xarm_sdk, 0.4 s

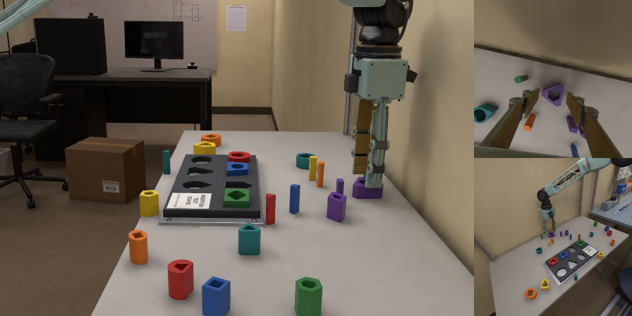R 1002 90 57, 0 0 -100, -47 -88 0, 76. Base. Camera 246 -591 378, 51 81 -29, 85 -53 1
arm.set_servo_cartesian([1002.4, 89.7, 56.9, -179.9, 0.2, -28.0])
arm.set_gripper_position(369)
base.move(0.0, 0.0, 0.0)

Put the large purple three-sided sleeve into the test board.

arm.set_servo_cartesian([1002.1, 89.7, 42.7, -179.9, 0.2, -28.0])
arm.set_gripper_position(229)
